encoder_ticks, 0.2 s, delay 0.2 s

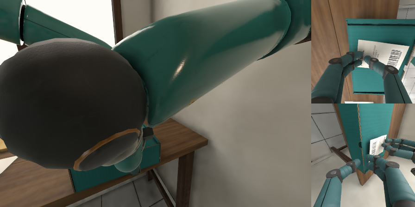R joints 98 24 -97 116 -143 91 -71, 437 35 101, 72 2 -70, 68 22 70, 11, tips 0 -15 146, 12 14 147, -12 14 147. L joints 98 32 -91 62 -81 75 -113, 574 77 92, 3 1 -100, -95 -31 -3, 3, tips 0 11 145, 12 -10 146, -12 -10 146. Torso joints 477. Base. Head -4 14. Camera 201 -7 280, 97 -7 -24, -7 -100 0
3165,2318,943,3373,426,3079,1246,11,0,-15,146,12,14,147,-12,14,147,3167,2410,1013,2756,1127,2902,765,3,0,11,145,12,-10,146,-12,-10,146,477,0,0,2048,2003,2208

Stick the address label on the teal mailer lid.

3113,2326,919,3356,418,3015,1225,12,0,-15,146,12,13,147,-12,14,147,3161,2410,1010,2757,1125,2899,764,8,0,15,147,12,-10,147,-12,-11,147,477,0,0,2048,2004,2208
